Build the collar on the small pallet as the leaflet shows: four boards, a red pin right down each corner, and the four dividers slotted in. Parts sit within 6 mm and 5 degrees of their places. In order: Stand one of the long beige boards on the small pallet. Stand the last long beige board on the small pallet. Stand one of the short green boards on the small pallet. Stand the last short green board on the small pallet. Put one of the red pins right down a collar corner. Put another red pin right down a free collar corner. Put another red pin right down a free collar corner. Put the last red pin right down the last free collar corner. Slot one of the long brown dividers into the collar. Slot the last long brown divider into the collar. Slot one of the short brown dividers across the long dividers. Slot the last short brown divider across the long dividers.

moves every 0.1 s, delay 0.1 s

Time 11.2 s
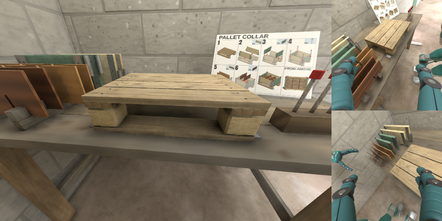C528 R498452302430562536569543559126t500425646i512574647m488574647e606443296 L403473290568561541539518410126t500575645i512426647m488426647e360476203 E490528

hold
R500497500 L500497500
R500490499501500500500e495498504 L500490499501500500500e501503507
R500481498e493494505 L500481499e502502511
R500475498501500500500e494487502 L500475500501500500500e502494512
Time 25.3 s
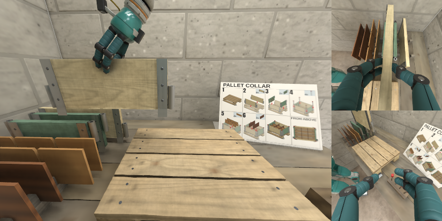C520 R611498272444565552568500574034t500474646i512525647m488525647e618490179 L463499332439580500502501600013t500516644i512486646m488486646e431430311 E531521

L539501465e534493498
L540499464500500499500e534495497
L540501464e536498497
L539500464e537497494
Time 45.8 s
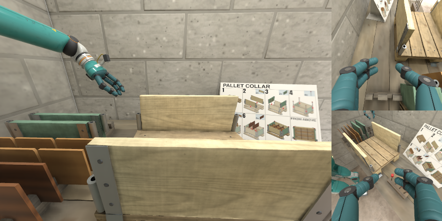C520 R611498272444565552568500574034t500474646i512525647m488525647e618490179 L444525371566575498496500400038t500528645i512473647m488473647e384469301 E531521

L456507486501500507500e479506480
L461504482501500507500e480497479
L466501479500500507500e481493478
L470502479500500507500e483492480
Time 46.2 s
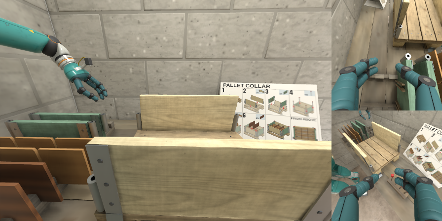C520 R611498272444564552568500574034t500474646i512525647m488525647e618490179 L426528365559581499496501400038t500528645i512473647m488473647e375469292 E531521

Re499498500 L473500482500500506500e486491481
Re501499500 L475501482500500506500e488492483
L476503482499500506500e488495483
L475501481500500507500e487503480
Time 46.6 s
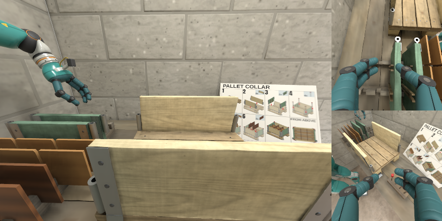C520 R611499272443565551568501574034t500474646i512525647m488525647e618490179 L414529356550586499497501400038t500528645i512473647m488473647e369466284 E531521

L475502482500500506500e486508479
L483507488500500504500
L493509496
L499506500
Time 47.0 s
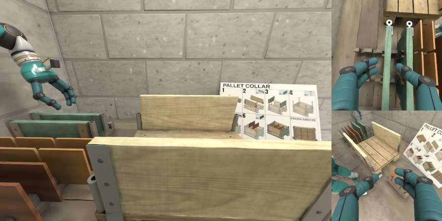C520 R611498272444564552568500574034t500474646i512525647m488525647e619490179 L406531351544590499497501400038t500528645i512473647m488473647e365468278 E531521

L500504500
hold
hold
hold
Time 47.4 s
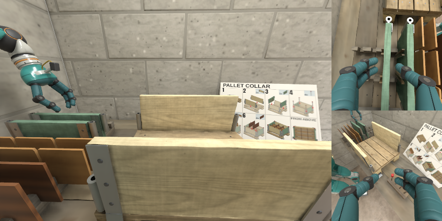C520 R611498272444565552568500574034t500474646i512525647m488525647e618490179 L405533350544590499496501400038t500528645i512473647m488473647e365468278 E531521

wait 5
Le498513499
Le497526498
L500501500e498530499
L500501501e501531500
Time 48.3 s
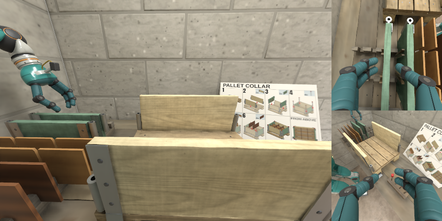C520 R611498272444565551568501574034t500474646i512525647m488525647e618490179 L405532350544590499496501400038t500528645i512473647m488473647e364477278 E531521

Le503533501
Le505532502
L500502499t500497501i500505500m500505500e506529502
L500511499t500496501i500506500e505521502
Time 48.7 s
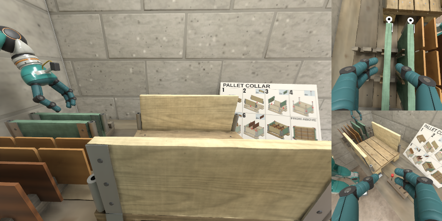C520 R611498272444565552568500574034t500474646i512525647m488525647e618490179 L405533350544590499496501400036t500527645i512474647m488474647e366491278 E531521

L501520500t500495500i500506500m500506500
L501525500t500494500i500506500m500506500
L500526499t500494500i500506500m500506500
L499519500t500495500i500506500m500506500
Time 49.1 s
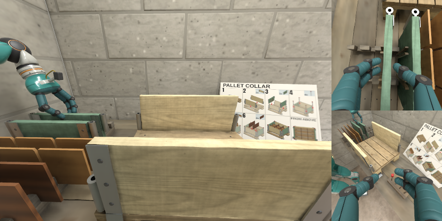C520 R611498272444565552568500574034t500474646i512525647m488525647e618490179 L405543350544590499496501400022t500521646i512481647m488481647e367497277 E531521

L500509500t500494500i500506500m500506500
L500503500t500497500i500506500m500506500
Lt500494498i500506498m500505498
Lt500481491i500515493m500514493
Lt500469483i500524488m500523489
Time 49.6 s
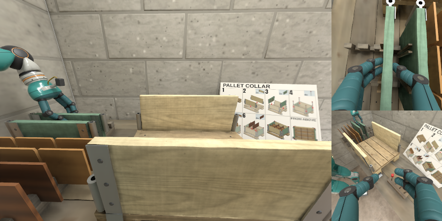C520 R611498272444565552568500574034t500474646i512525647m488525647e618490179 L405545350544590499496501400016t500518646i512485647m488485647e367498277 E531521

Lt500467480i500526486m500525487
L500499500i500527486m500526487
L500492500
L500482500501499500500
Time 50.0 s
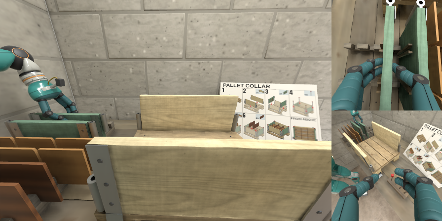C520 R611498272444565552568500574034t500474646i512525647m488525647e618490179 L405545350544590499496500400013t500516645i512486647m488486646e367497277 E531521

L501470500
L500460499502500500500
L501453501501500500500
L503449503
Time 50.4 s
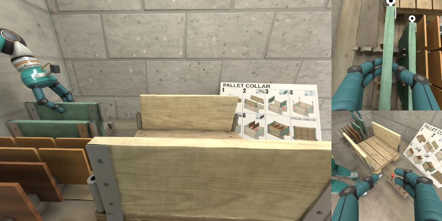C520 R611498272444565552568500574034t500474646i512525647m488525647e618490179 L406529350544590501497503400013t500516645i512486647m488486646e365490277 E531521

L509448508500499500500
L515449514500498500500
L519451517500497500500
L520453519500497500500
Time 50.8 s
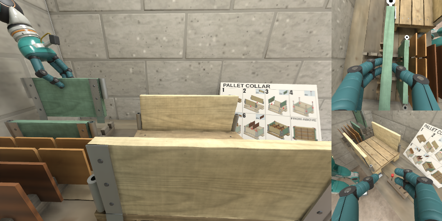C520 R611498272444565552568500574034t500474646i512525647m488525647e618490178 L411507356544590502500503400013t500516645i512486647m488486646e369477285 E531521

L519458518500497500500
L518461516
L519463513501497500500e514471514
L522466511501495500500e514479513
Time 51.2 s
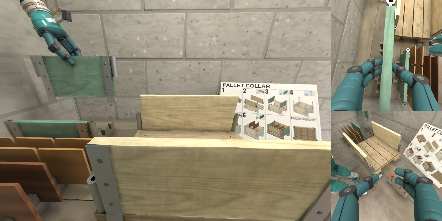C520 R611498272444565551568500574034t500474646i512525647m488525647e618490178 L420491362543590504504502400013t500516645i512486647m488486646e376463292 E531521

L525470509500494500500
L535478502500492500500
L546483495501489499500
L552492489501487499500
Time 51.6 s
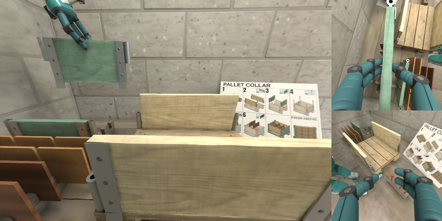C520 R611497272444565552568500574034t500474646i512525647m488525647e619489178 L435481363542590509517502401013t500516645i512486647m488486646e381461297 E531521

L553495487501487499500
L553498486501487500500
L553499486501486500500
L552498485500486499500
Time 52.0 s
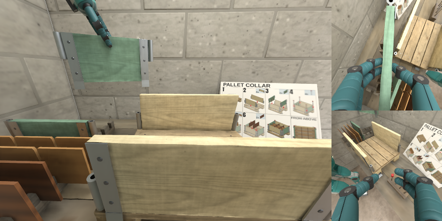C520 R611497272444565551568500574034t500474646i512525647m488525647e619489179 L458480358539590518536503407013t500516645i512486647m488486646e386463303 E531521

L552497485500486499500
L552498485500486499500
L553498485500486499500
L552498484500487499500
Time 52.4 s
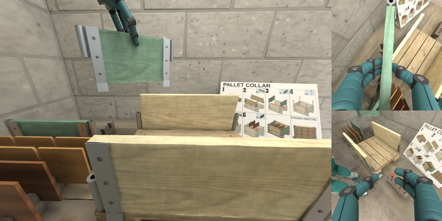C520 R611497272444565551568500574034t500474646i512525647m488525647e619489179 L481480351535590526555503417013t500516645i512486647m488486646e401466313 E531521

L551498483500487499500
L551498482500486499500
L552498482500486500500e550489512
L552498481501486500500e549481508
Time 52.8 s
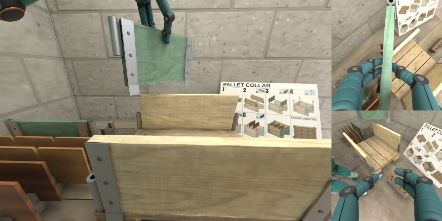C520 R611498272444565551568500574034t500474646i512525647m488525647e619490179 L503481344529590532571502429013t500516645i512486647m488486646e422465320 E531521

L551497481501486499500e549477504
L550501480500486499500e550478501
L550497480500486499500e552474496
L550498480500486500500e553475491
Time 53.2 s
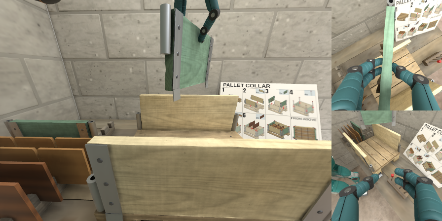C520 R611498272444565552568500574034t500474646i512525647m488525647e618490178 L526481335521590538584503446013t500516645i512486647m488486646e444455321 E531521

L550499479500486500500e557481487
L550497478501486499500e556480482
L550498478501486499500e556483477
L549498478500486499500e558489472
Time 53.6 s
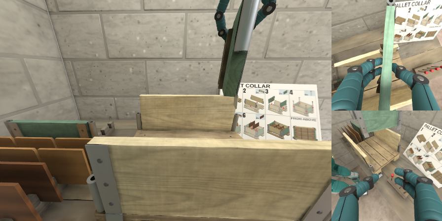C520 R611498272444565551568501574034t500474646i512525647m488525647e618490179 L548481326512590542594503466013t500516645i512486647m488486646e469447313 E531521

L549498478500486500500
L548499479500487500500
L546499480501487499500
L539506483501488499500
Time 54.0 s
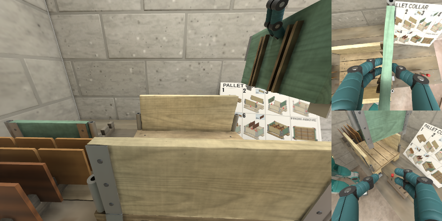C520 R611498272444565551568500574034t500474646i512525647m488525647e618490179 L568481317503590543599503487013t500516645i512486647m488486646e494445295 E531521

L532520485501490500500
L520534490500494500500
L507542495500498499500
L496546501
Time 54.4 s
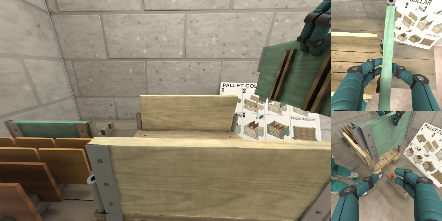C520 R611498272444565552568500574034t500474646i512525647m488525647e618490179 L578495312499590544600503497013t500516645i512486647m488486646e504453285 E531521

L493547501
L494542500500500500500
L496534499
L497524499
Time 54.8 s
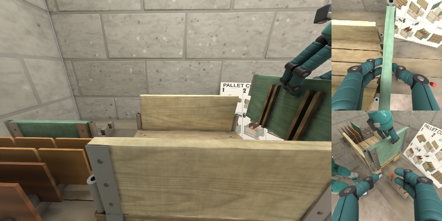C520 R611498272444565552568500574034t500474646i512525647m488525647e618490179 L575514313499590544600503497013t500516645i512486647m488486646e502462291 E531521

L497517499
L498511500
L498507500t500469482
L499503500
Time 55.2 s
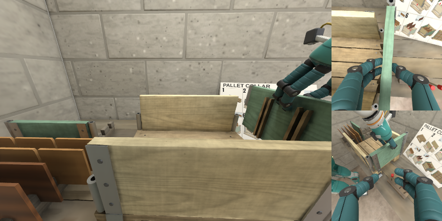C520 R611498272444565552568500574034t500474646i512525647m488525647e618490178 L575520313499590544600503497013t500516645i512486647m488486646e501465293 E531521

L499502500
L499501499
hold
L500499499
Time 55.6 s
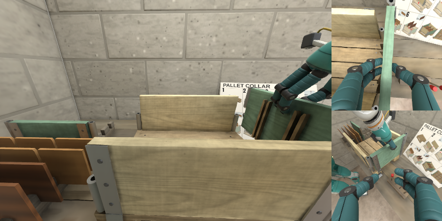C520 R611498272444565552568500574034t500474646i512525647m488525647e618490179 L574521313499590544600503497013t500516645i512486647m488486646e501466293 E531521

hold
hold
hold
L495500500
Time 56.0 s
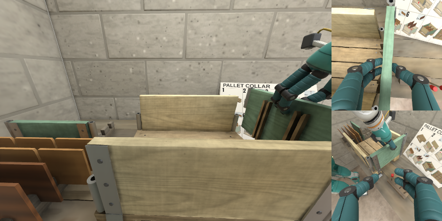C520 R611498272444565552568500574034t500474646i512525647m488525647e618490179 L574521313499590544600503497013t500516645i512486647m488486646e501466293 E531521

L490501500
L487502500500499500500
L487502500
L489503500499500500500
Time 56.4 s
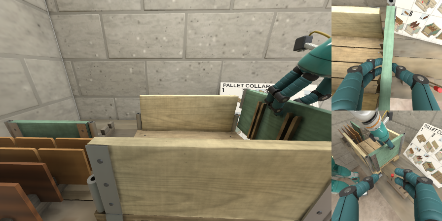C520 R611498272444565552568500574034t500474646i512525647m488525647e618490178 L569523313498590544600503498013t500516645i512486647m488486646e496466298 E531521

L493505500
L496507500
L498507500
L499505499
